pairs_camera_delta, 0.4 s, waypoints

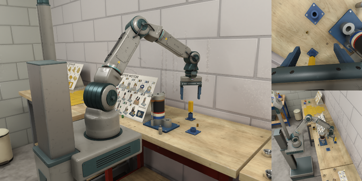R 311 38 1228, 2 98 22, -100 2 1, 85. Base. Camera 500, -3 -97 -22

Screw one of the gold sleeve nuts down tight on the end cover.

position x=+48 y=+117 z=+17 rotation rx=+0.1 ry=-8.8 rz=-2.0 | base forward=+0 left=+0 turn_left=+0.0
